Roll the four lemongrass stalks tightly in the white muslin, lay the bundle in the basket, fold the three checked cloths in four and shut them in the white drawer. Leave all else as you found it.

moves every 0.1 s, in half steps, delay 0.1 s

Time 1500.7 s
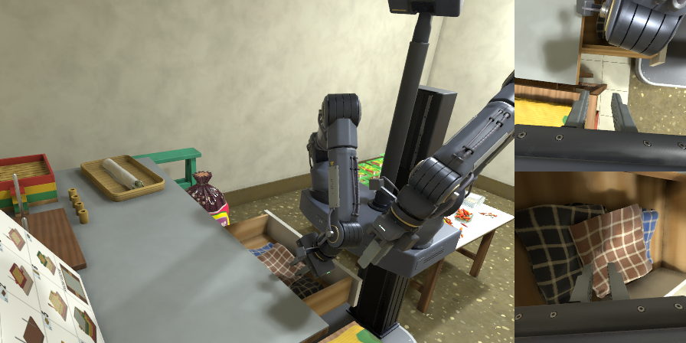C523 R539664461462583541452445569020e557551480 L568618411468594514579518559030e643521438

R507448491476498482500e458440558
R500444498476498482500
R496444502477498484500
R485450513481498486500
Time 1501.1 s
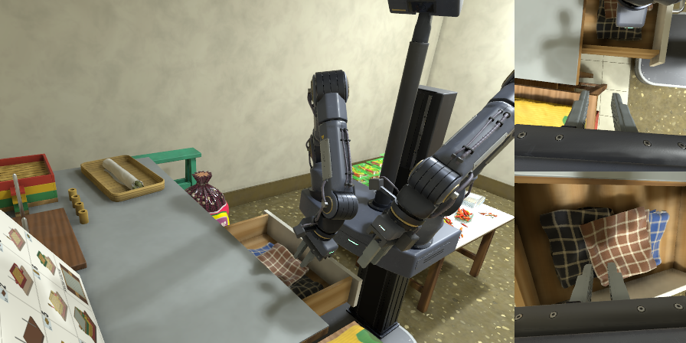C523 R540653458473593524445465576020e550539491 L568618411468594514579518559030e643521438

R474456522485500489500
R467460529487500489500
R465464531489500491500
R465464531489498491500
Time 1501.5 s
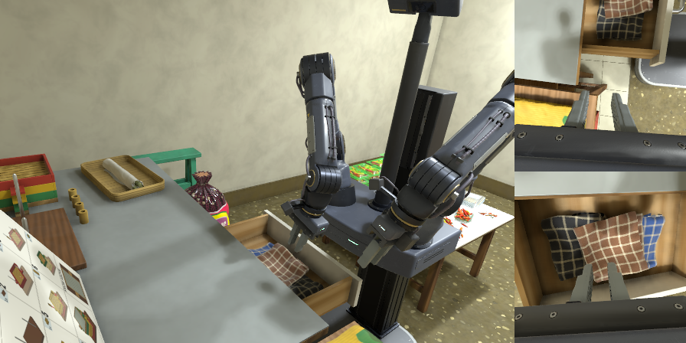C523 R534644463481597514442478579020e542530505 L568618411468594514579518559030e643521438

R465464529487498491500
R467464529487500491500
R469466527489500493500
R478474520493500493500
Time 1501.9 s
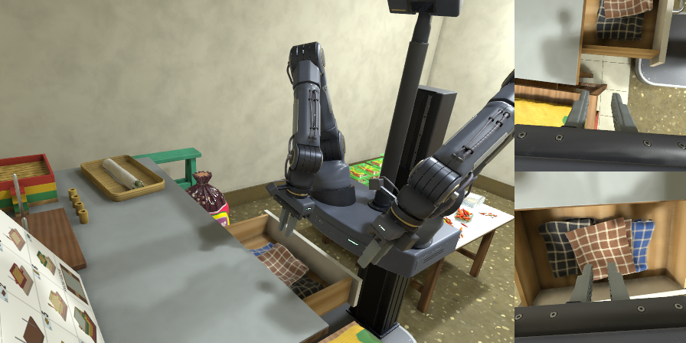C523 R527637468488599504441489580020e536525520 L568618411468594514579518559030e643521438

R485484515496500496500
R493492507
hold
R502498502
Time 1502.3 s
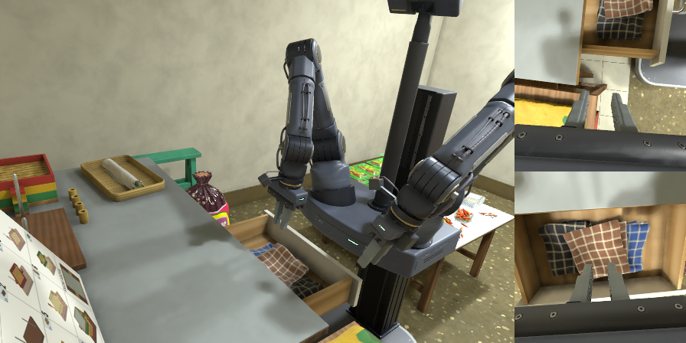C523 R524634471490600502440493580020e534523527 L568618411468594514579518559030e643521438

hold
B499500500
B491500500
B478500500
B469500500
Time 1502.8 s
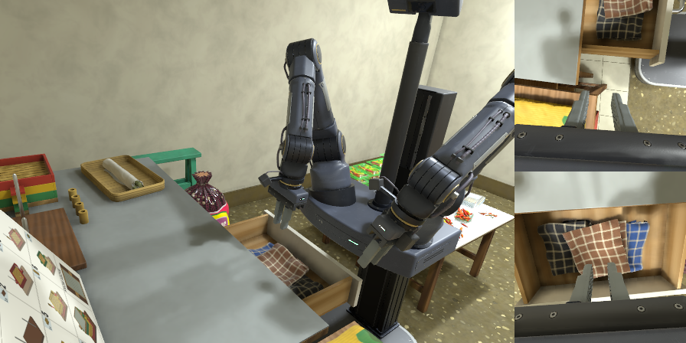C523 R525634471490600502440493580020e535523528 L568618411468594515579517559030e644521438

B472500500
R498500500 B485500500
hold
hold
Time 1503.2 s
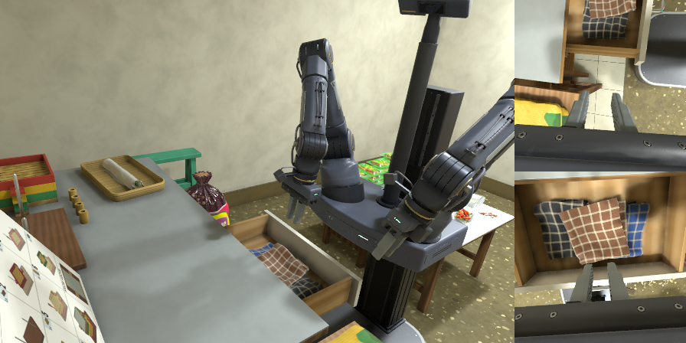C523 R535634478490599502440493580020e544523534 L578618419468594514578518559030e652521445

hold
hold
hold
hold
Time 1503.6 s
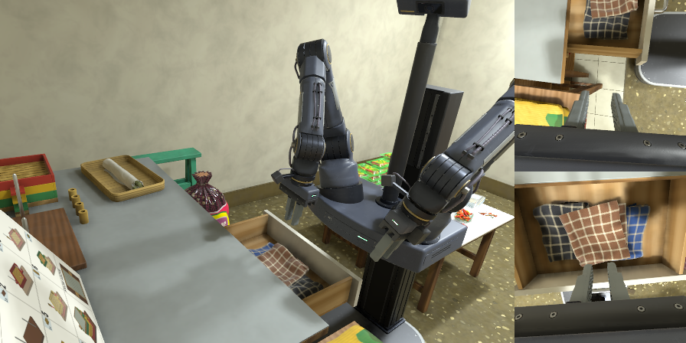C523 R533634477490599502440492580020e543523534 L577618418468594514579518559030e652521444

hold
R487494513498500500500 L496506520498500498506
R471490527496500498500 L490514541499500494500
R454486542496500498500 L484522563499500492500
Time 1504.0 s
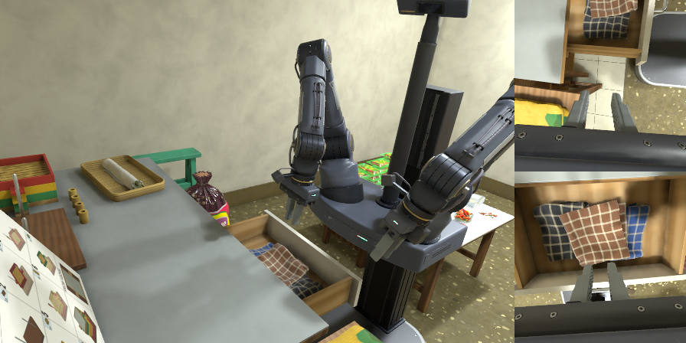C523 R532634478490600502440493580020e543523535 L577619419469594514579517559030e652521444

R443484551496500496500 L481528575497498490500
R439480555494500495500 L479530580497498490500
R437480554494498495500 L478530582497498488500
R439480553494498497500 L481530581497500488500
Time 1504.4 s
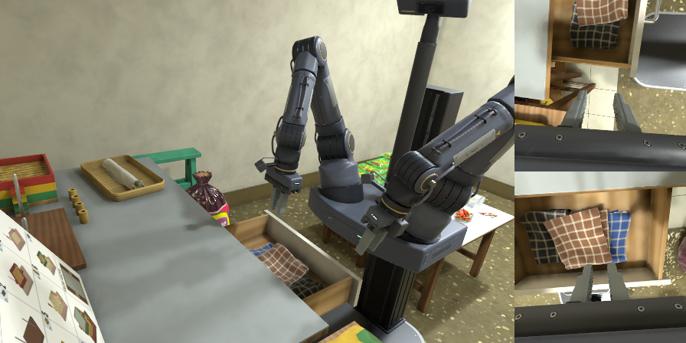C523 R521630487493600498440497580020e541521547 L572624433475596512579513560036e649522441

R437480554494500497500 L478532582497500490500
R439480555494500495500 L478532582497498490500
R439480555494500495500 L480532583497498488500
R441480553494500497500 L482530583497498488500
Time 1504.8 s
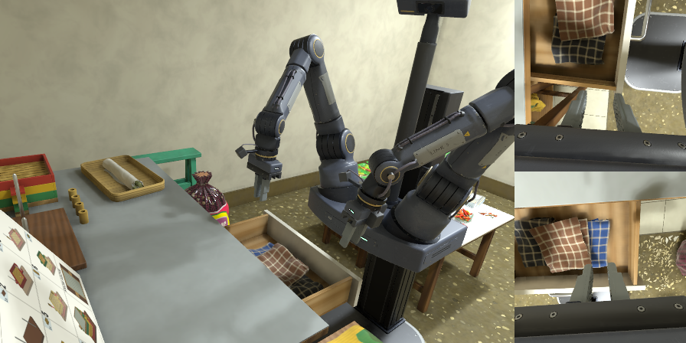C523 R508627498496600494440502580020e540521557 L568631450483598510580507560036e638524434

R443482551496500498500 L486528583497498490500
R443482551496500498500 L490526585497498490500
R443482549494498495500 L494526586499500490500
R445482547 L494524586499500492500
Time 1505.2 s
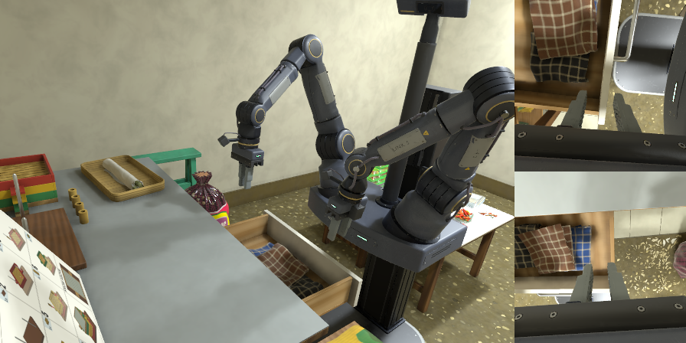C523 R495623509499600490440507579020e540521564 L564637467492599507580502560036e619527433

R443482549496500498500 L494524586497500492500
R447484547496500498500 L492526584497500492500
R450484544496500498500 L489532577497500492500
R456486536496500498500 L484540567497500492500
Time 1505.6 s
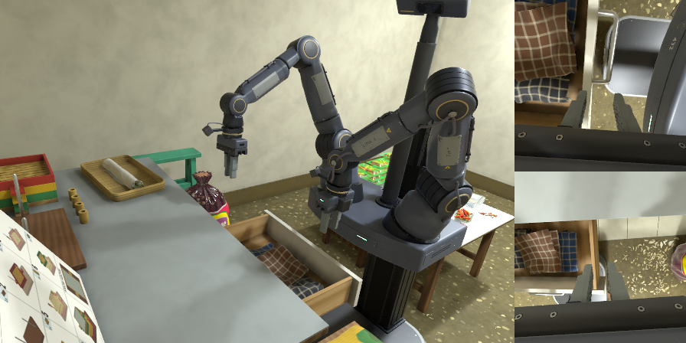C523 R483619519501599487439511579020e538523566 L563643485498600505580498560036e601529441

R463486533 L479544556499500494500
R474490524498500498500 L480536540498500496500
R485492513 L488524525
R493496505 L493512511500500500500
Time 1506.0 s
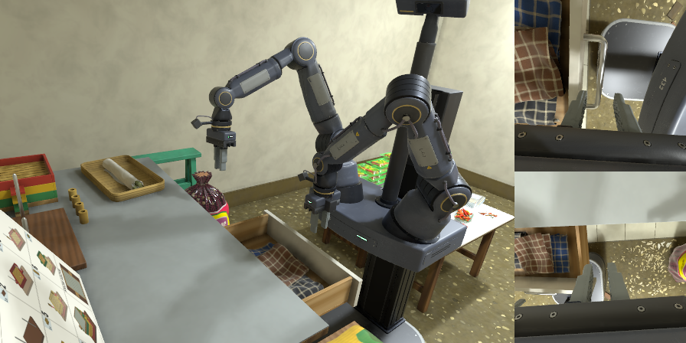C523 R475617526503599485439514578020e536524567 L558651497504600503580495560036e585536450

hold
R502498500 L502498500
L502498500500500500500
hold
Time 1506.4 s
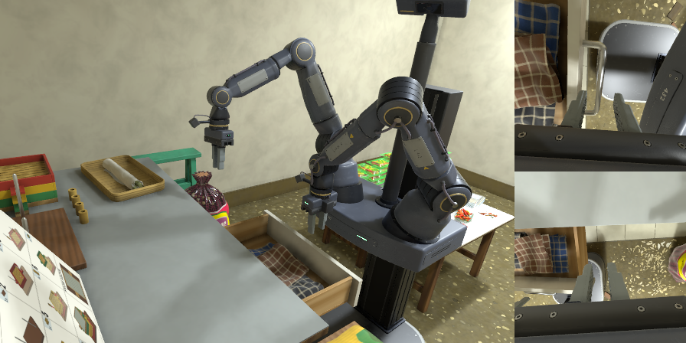C523 R474617527503599485439514578020e535524567 L557653498504600503580495560036e583537451

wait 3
R504498498 L504498498
hold
R504496498 L504500498
hold
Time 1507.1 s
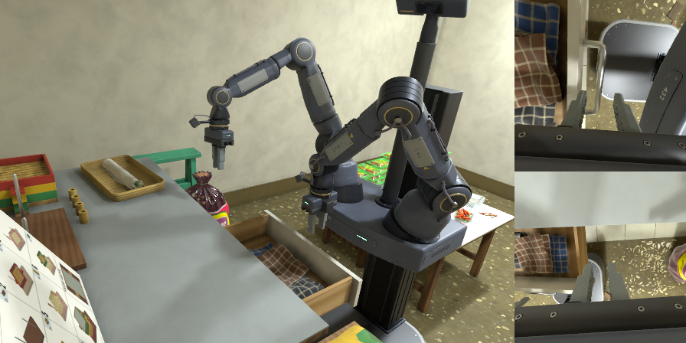C523 R474617527503599485439514578020e535524567 L557653498504600503580495560036e583537451

hold
hold
L502510500500500500490
L504524500
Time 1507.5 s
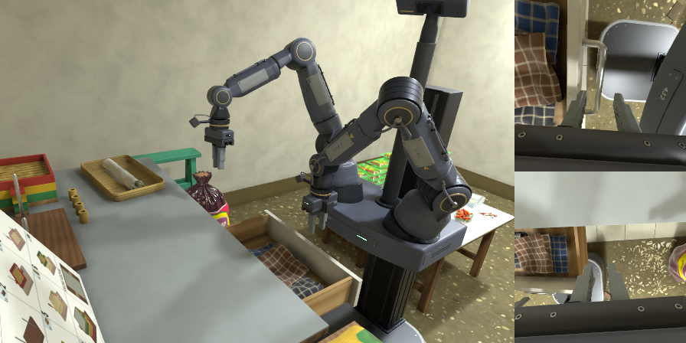C523 R474617527503599485439514578020e535524567 L558653498504600503580495560036e583537451

L504536500e473522506
L504544500
L504550500
L504552502
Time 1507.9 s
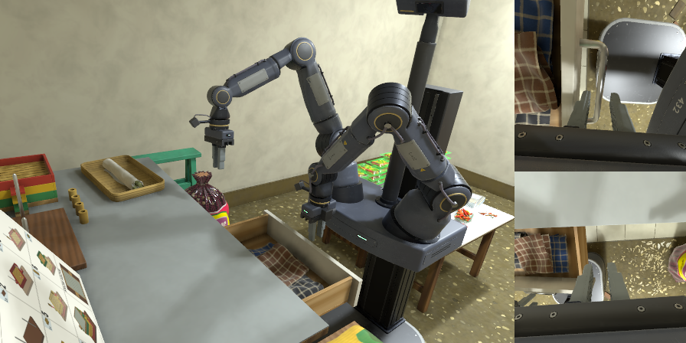C523 R474617527503599485439514578020e535524567 L558661498505600503580495560026e578541453

L504552502
L506548503
L504536500
L504522500
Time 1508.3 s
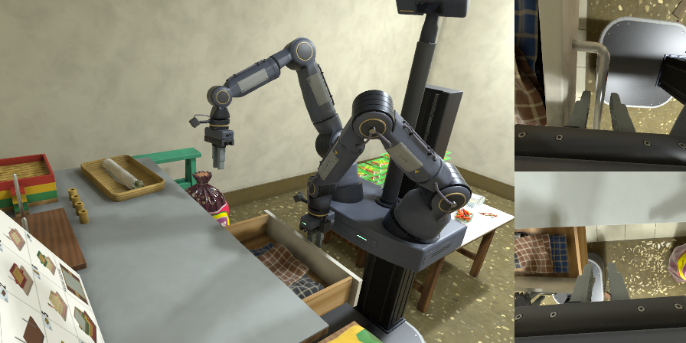C523 R474617527503599485439514578020e535524567 L559672499505600503580495560026e571546458

L502510500
hold
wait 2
L502498498500500500474
hold
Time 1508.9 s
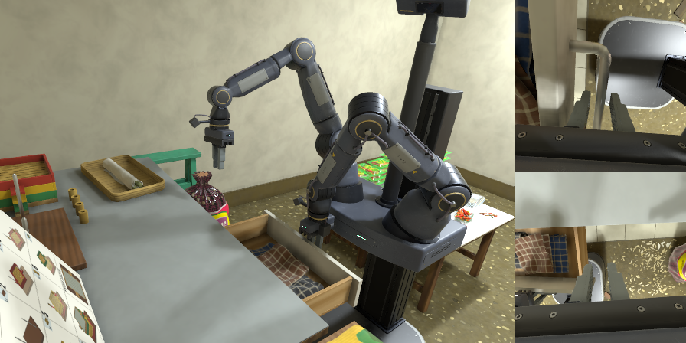C523 R474617527503599485439514578020e535524567 L558674499504600503580495560026e569548460

hold
hold
hold
hold
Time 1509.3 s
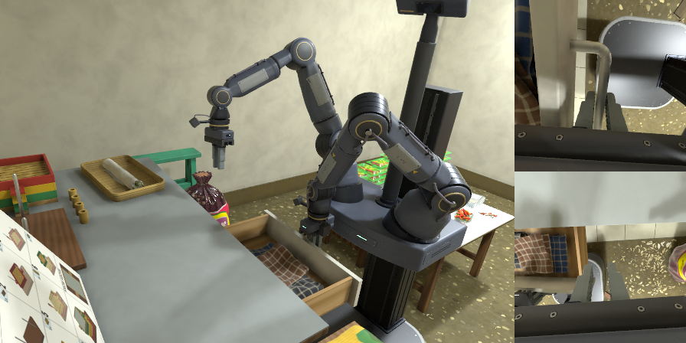C523 R474617527503599485439514578020e535524567 L558674499504600503580495560012e569548460

hold
hold
L494500495498498504500
L485500487495498508500
L468500475493498511500
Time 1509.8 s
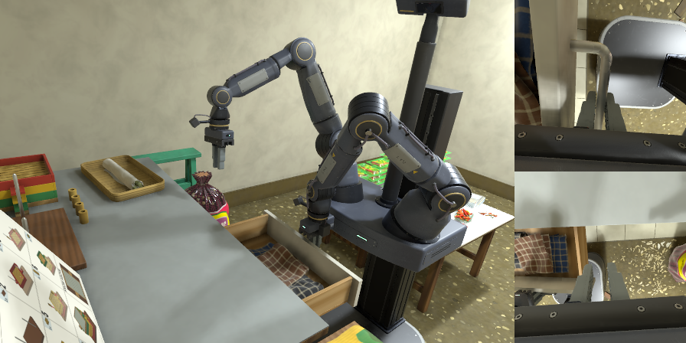C523 R474617527503599485439514578020e535524567 L558674499504600503580495559012e569548460

L455500466491498513500
L449500461489496515500
L451500461487496515500
L451498461487496515500
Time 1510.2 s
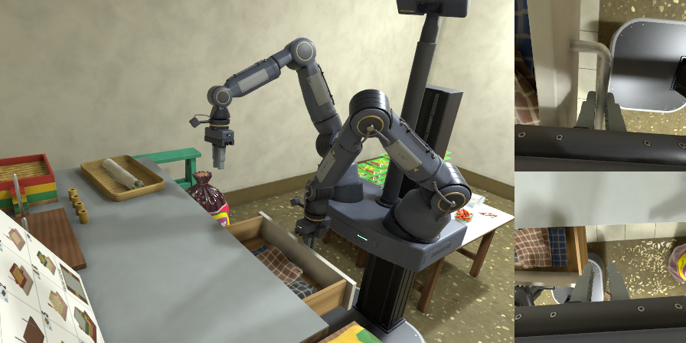C523 R474617527503599485439514578020e535524567 L552674494497600498581504559012e570546462

L453498462489496513500
R502498498 L452500459489496513500
L450500457489496515500
L452498457489496515500e497502512
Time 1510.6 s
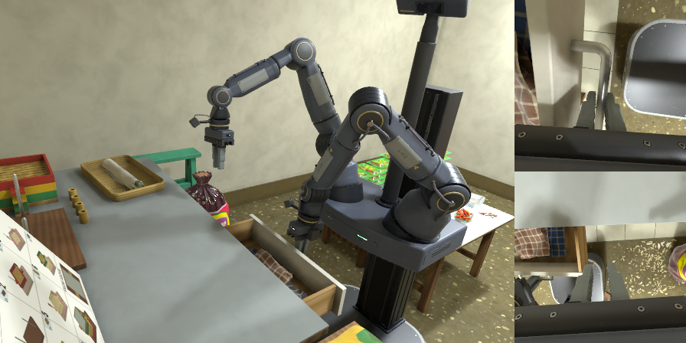C523 R474617527503599485439514578020e535524567 L543674488489599492580514559012e570546465

L456498460489496513500e497504512
L456498460489496513500e497504516
L456498460489496513500
L456498458489496513500
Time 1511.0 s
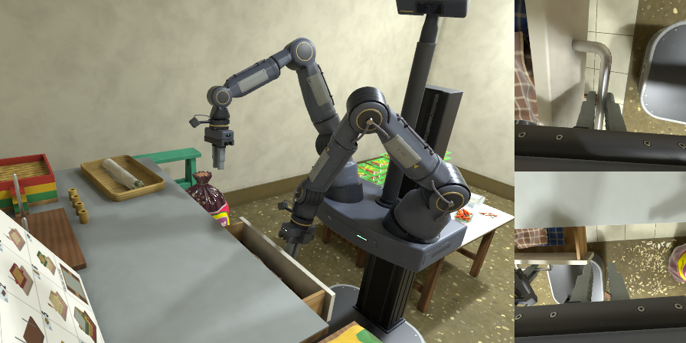C523 R474617527503599485439514578020e535524567 L535674482480597486578524558012e570546467

L456498458487496513500
L456498458489496513500
L456498456489496511500
L454498456491496511500
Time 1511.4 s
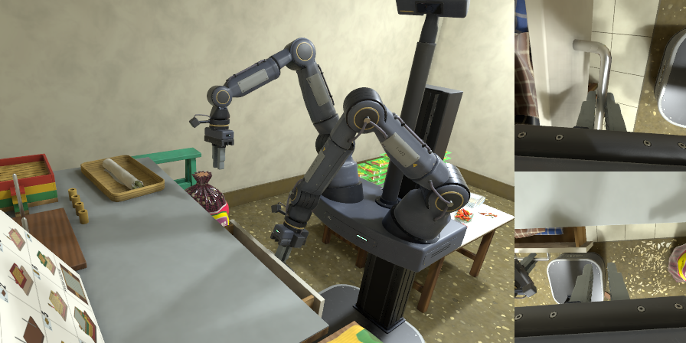C523 R474617527503599485439514578020e535524567 L526674476473594481576533556012e569547470

L456498456491496509500
L460498456491496509500
L462498458491496509500
L471498465
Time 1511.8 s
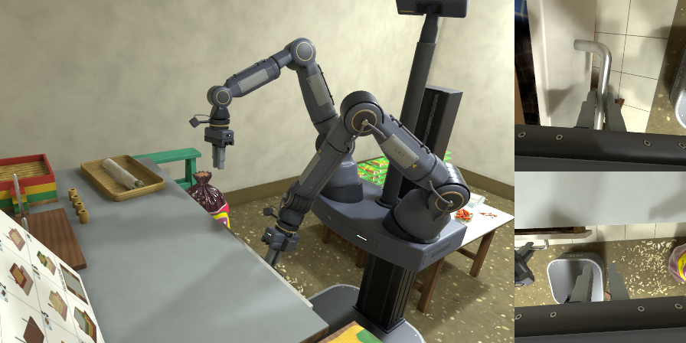C523 R474617527503599485439514578020e535524567 L518674470468592477574540554012e567549470

L479498470
L488498477496496504500
hold
hold
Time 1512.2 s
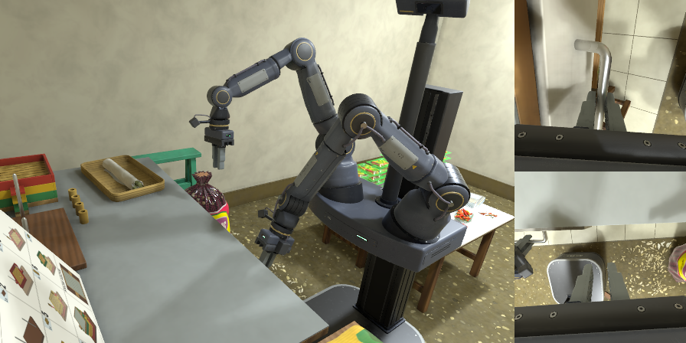C523 R474617527503599485439514578020e535524567 L514674467466591476573542554012e566550469

hold
L496498482
L492498479
L488498477
L486498475
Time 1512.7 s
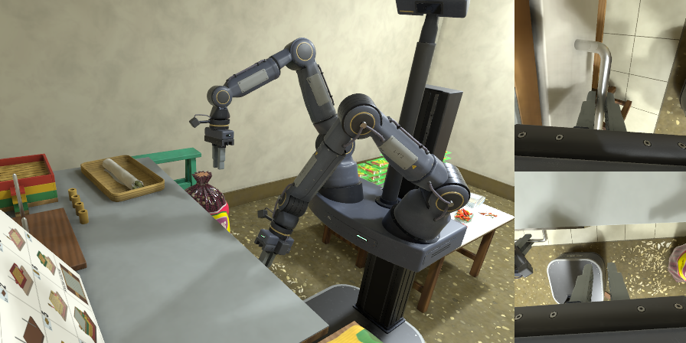C523 R474617527503599485439514578020e535524567 L513674466465590475573543554012e566551469

L488498477
L490498479
hold
hold
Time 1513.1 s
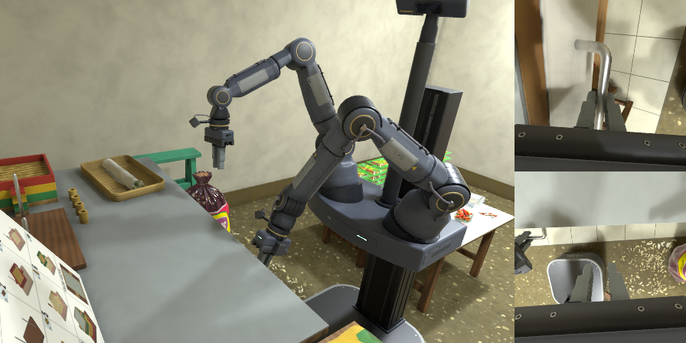C523 R474617527503599485439514578020e535524567 L511674465465590475573543554012e566551467

hold
L496498482
L494498479
L492498479
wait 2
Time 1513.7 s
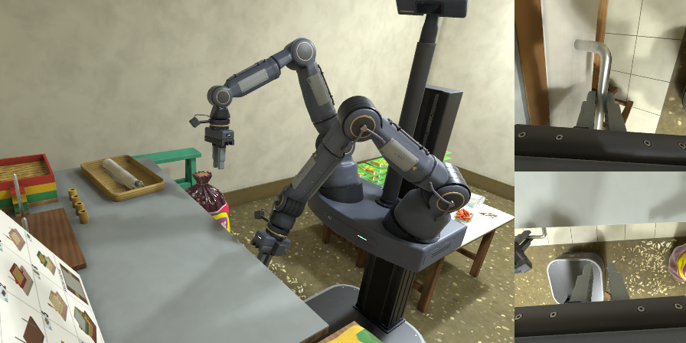C523 R474617527503599485439514578020e535524567 L511674465465591475573543554012e566552467

L497498488
L503498494
L502498496
R504498500
hold
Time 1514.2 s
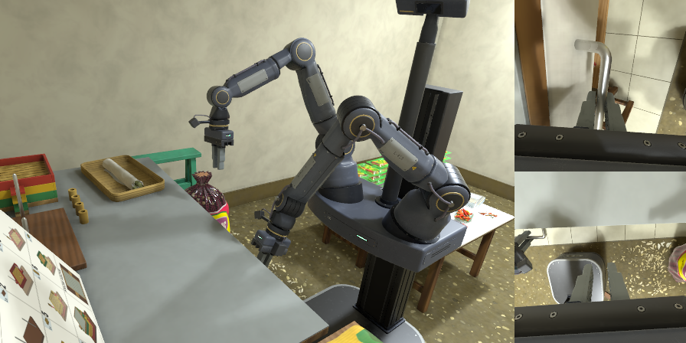C523 R474617526503599485439514578020e535524567 L511674465465590475573543553012e566551468

hold
L503498494498496500516
hold
hold
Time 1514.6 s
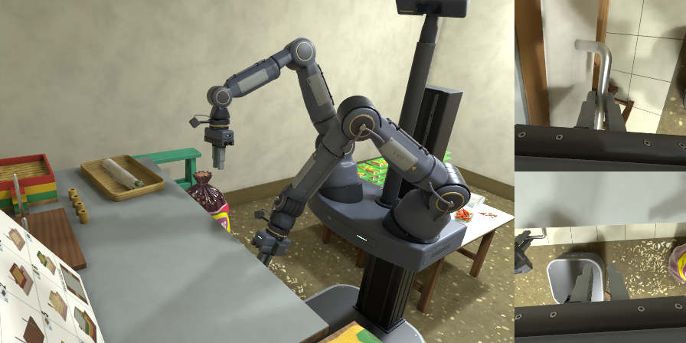C523 R474617526503599485439514578020e535524567 L511674465465590474573543553012e566551468

L502498500500498502500
hold
hold
L502498498
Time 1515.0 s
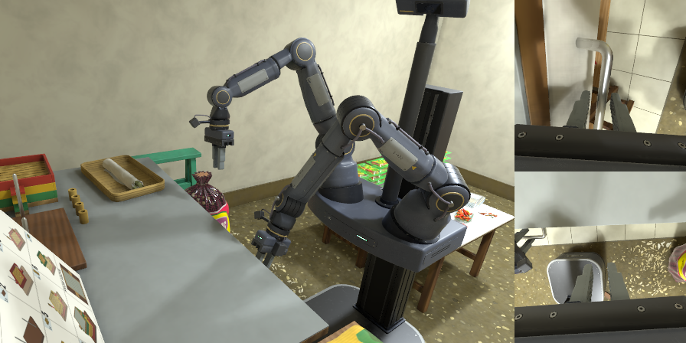C523 R474617526503599485439514578020e536524567 L511674464465590474572544554028e566551468

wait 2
L506490503
L510482505
L513472509
L515466509
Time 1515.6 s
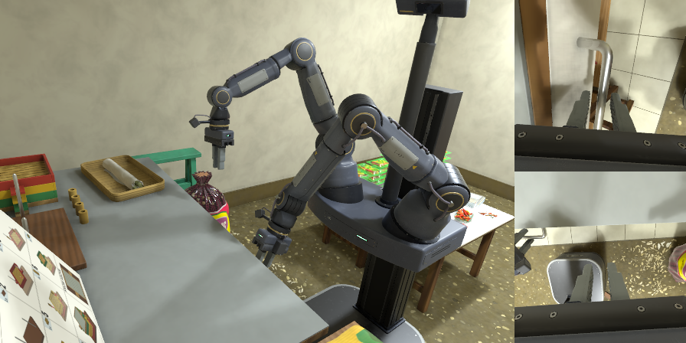C523 R474617527503599485439514578020e536524567 L512672465465590474572544554028e567550468

L517462512
L515462511
L513470509
L510482505
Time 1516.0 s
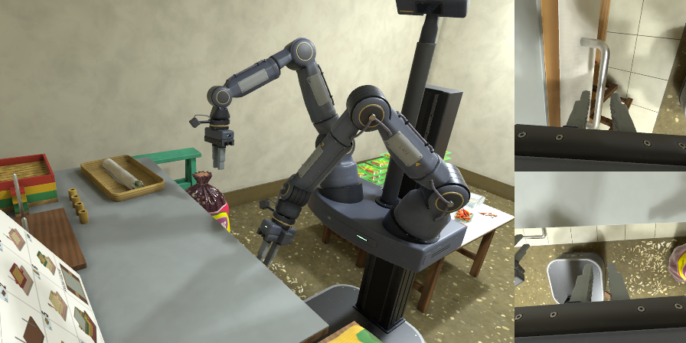C523 R474617527503599485439514578020e535524567 L514665467465590474572544554028e571544468

L506492503
hold
hold
L514482501500500500540
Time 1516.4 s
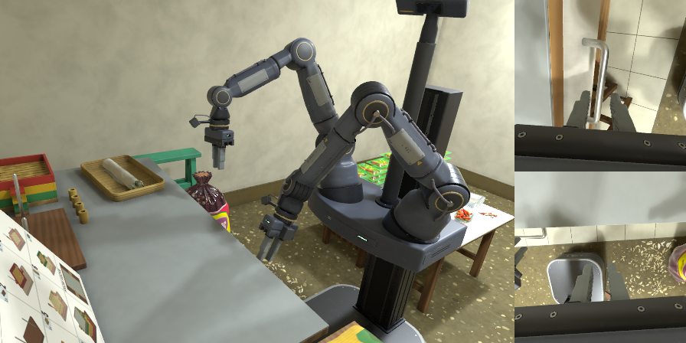C523 R474617527503599485439514578020e535524567 L515662468465590473572544554028e573542468

L526464502502500498540
L540444504502500496540
L550434499502500496540
L555432491506502497540
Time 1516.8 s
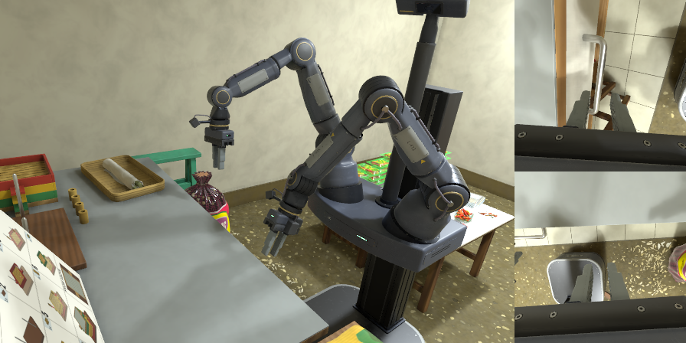C523 R474617527503599485439514578020e535524567 L520656468466591474572542555028e578537465

L558436479510502497531
L559444467512502495500
L560446461512502495500
L560448459514504495500
